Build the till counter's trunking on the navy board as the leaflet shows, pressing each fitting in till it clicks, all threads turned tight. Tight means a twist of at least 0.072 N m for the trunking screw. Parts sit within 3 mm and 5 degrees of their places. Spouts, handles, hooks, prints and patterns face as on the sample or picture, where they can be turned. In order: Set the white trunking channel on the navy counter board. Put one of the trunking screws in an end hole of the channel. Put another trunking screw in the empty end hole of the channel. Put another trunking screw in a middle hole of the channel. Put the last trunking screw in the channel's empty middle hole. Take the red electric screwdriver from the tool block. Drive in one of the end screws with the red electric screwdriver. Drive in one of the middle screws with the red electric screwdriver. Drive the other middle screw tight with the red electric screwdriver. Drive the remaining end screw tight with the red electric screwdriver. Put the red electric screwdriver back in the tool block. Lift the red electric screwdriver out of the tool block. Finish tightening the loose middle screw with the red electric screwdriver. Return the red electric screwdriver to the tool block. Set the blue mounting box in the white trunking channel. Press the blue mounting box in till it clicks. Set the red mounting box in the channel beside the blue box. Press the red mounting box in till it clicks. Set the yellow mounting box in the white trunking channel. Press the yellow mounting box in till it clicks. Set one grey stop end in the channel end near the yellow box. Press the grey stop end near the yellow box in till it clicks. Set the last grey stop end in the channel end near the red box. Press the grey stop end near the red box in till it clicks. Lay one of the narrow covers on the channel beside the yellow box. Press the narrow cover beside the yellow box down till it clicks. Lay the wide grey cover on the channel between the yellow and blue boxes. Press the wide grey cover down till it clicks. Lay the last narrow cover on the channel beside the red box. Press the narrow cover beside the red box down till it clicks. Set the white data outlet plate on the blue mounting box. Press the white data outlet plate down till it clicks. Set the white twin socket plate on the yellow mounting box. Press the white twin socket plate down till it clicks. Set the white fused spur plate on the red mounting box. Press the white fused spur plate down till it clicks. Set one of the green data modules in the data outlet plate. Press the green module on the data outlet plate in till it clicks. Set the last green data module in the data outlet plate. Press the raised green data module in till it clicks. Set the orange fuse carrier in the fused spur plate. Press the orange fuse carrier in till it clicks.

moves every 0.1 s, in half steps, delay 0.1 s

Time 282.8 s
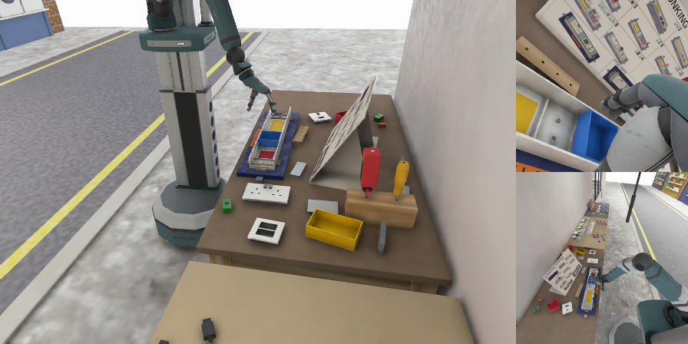C533 R497639581496599484585495448096t515488623i524604625m506607626e442510629

R500500500 B517500523
R501502498 B527501537
R501502498 B536502548
B543502557
R502500501 B549503564
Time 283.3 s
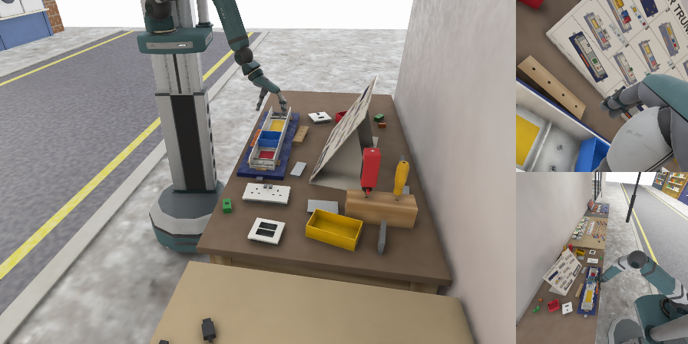C533 R509639582498599484591495459096t515488623i524604625m506607626e447510624

B553503571
B556504575
B558504577
B559504577
B557504574
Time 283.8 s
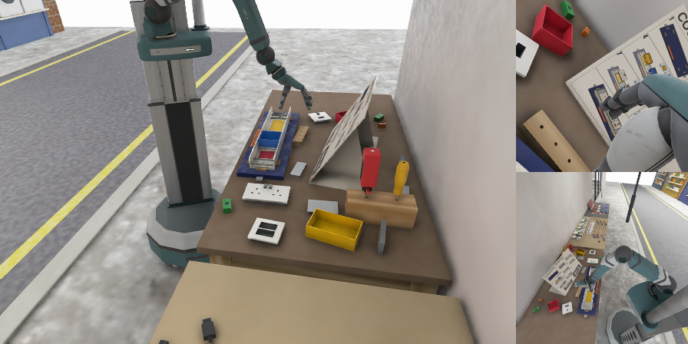C533 R535639590502599484599495485096t515488623i524604625m506607626e464510614

B554504572
B550504566
B543503556
B536502546
B529502536
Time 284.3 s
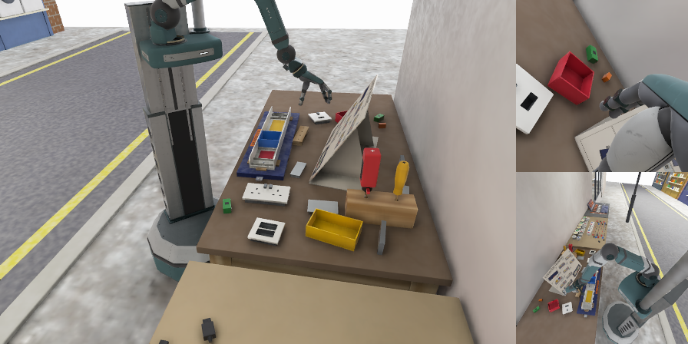C533 R556639602506599485599495510096t515488623i524604625m506607626e481510608

R498500501 B520501526
B511501514
R498498499
hold
hold
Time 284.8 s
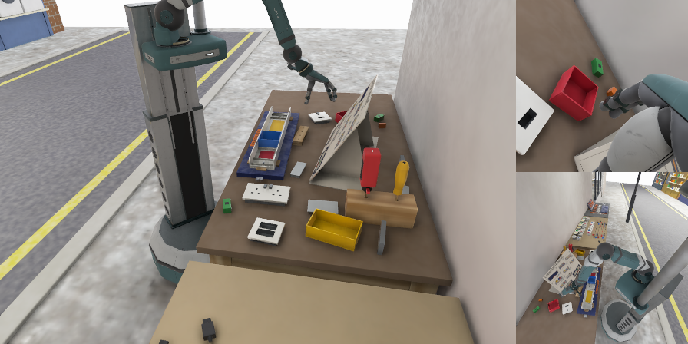C533 R561639605507599485599495516096t515488623i524604625m506607626e488510606

hold
hold
hold
hold
R518504505500498500500
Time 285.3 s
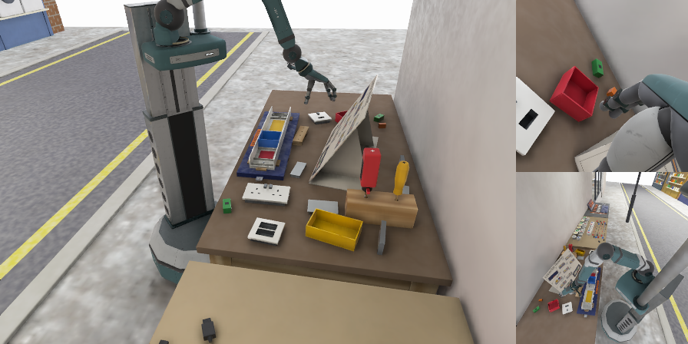C533 R561639606507599485599495516096t515488623i524604625m506607626e488510607

R540512510498496501500
R562520516497492503500
R578522520497490503500
R585524524496490501500
R587526524496490501500
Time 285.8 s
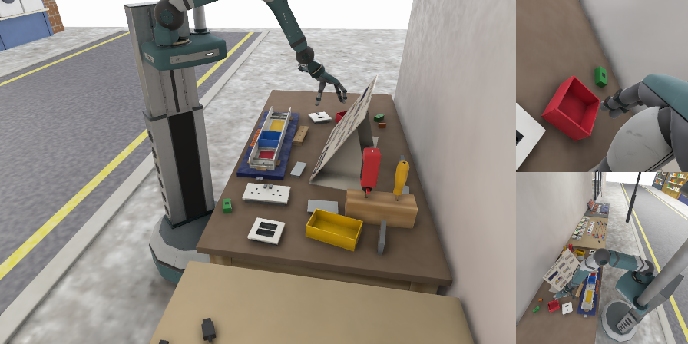C533 R576643610506598483598498522096t515488623i524604625m506607626e492519608

R581524522496492501500
R572520520496492501500
R556514516498494499500
R541510512498496499500
R521506507
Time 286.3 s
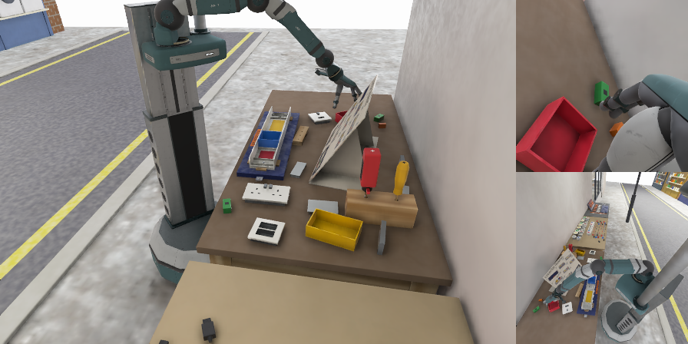C533 R594649614506598480596500529096t515488623i524604625m506607626e497539611

hold
hold
hold
R502514506498494499500
R503530510493490498500
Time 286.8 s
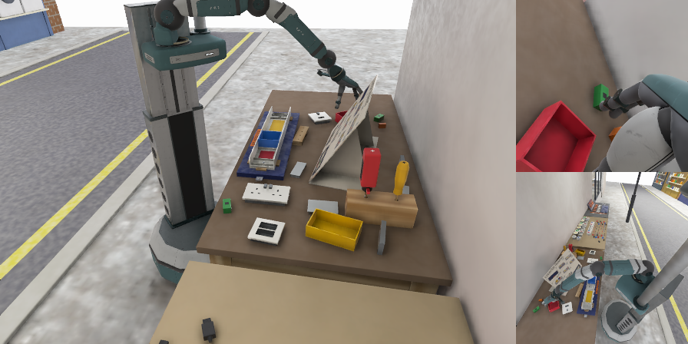C533 R596649615506598480595500530096t515488623i524604625m506607626e497542611

R503542510493488496500
R502548508493490496500
R501544504
R500532500
R500516500
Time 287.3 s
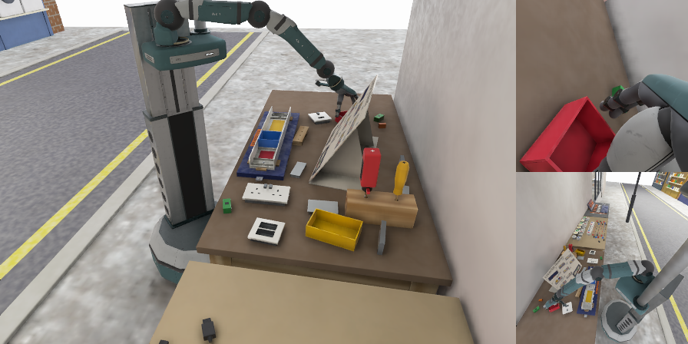C533 R597660617510596475593500537096t515488623i524604625m506607626e497553613

hold
R498500501
hold
Rt500509502i500495501m500495500
Ri500495501
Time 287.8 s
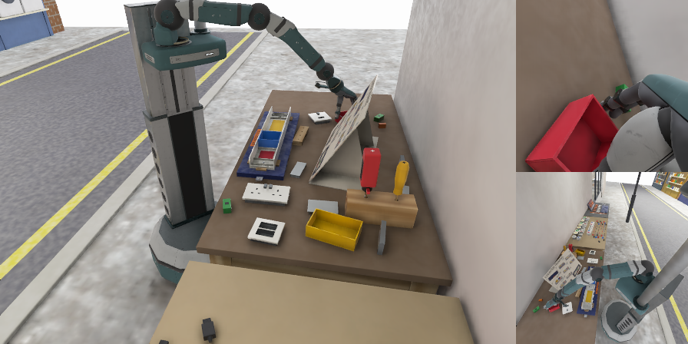C533 R597662617510596475593500537096t515488623i524604625m506606626e497555613

Rt500508501i500497500
R500500500t500502500i500506498m500496500
Rt500499500m500496500
Rm500496500
Rm500496500
Rm500496500
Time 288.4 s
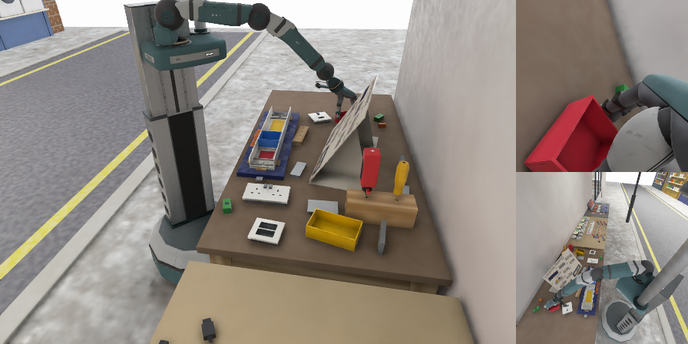C533 R597662617510596476593499537089t515494625i523599626m506596626e497555613

Rm500496500
Rm500495500
Rm500495500
Rm500495500
Rt500503501i501503499m500500499
Rt500508502i500501500m500499500
Rt500512502i500499500m500497500
Rm500495500
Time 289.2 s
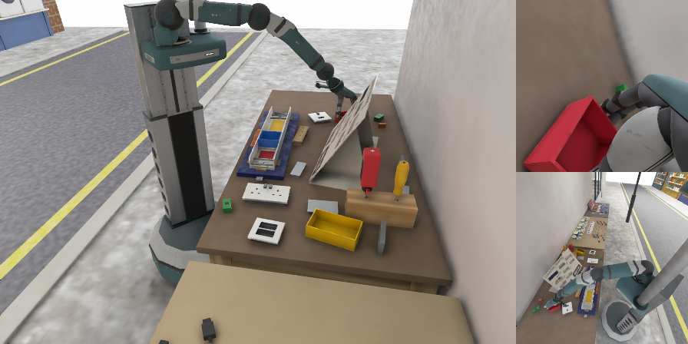C533 R597662617510596475593500537086t515495625i523599626m506593625e497555613

Rt500507501m500493500
Rm500492499
hold
hold
R500482500t499507501m500492500
R500464500
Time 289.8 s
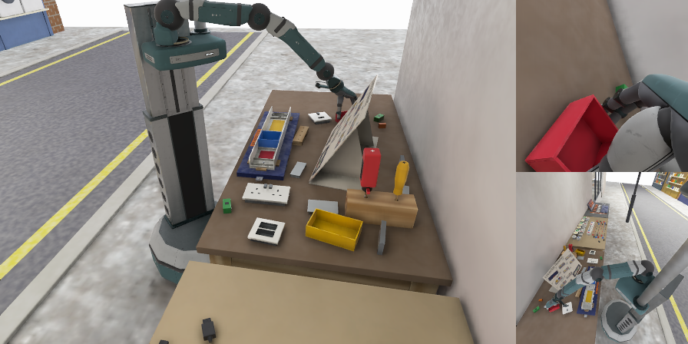C533 R597662617510596475593500537083t516498626i523598626m506593625e497555613

R500452500
R498452499
R500468500
R500488500
hold
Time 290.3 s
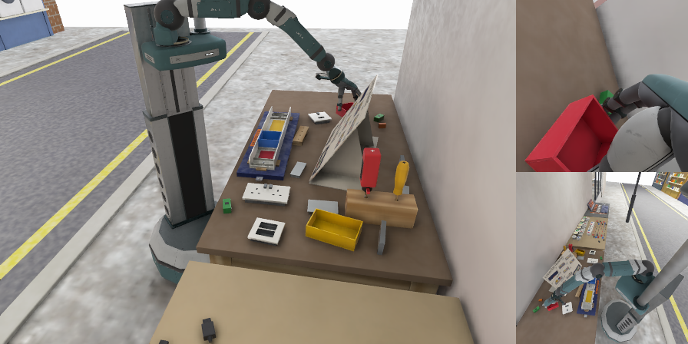C533 R597652617510596476593499537083t516498626i523598626m506593625e497545613

hold
R479494493
R457488487
R433482481500502500500
R415482478501504502500
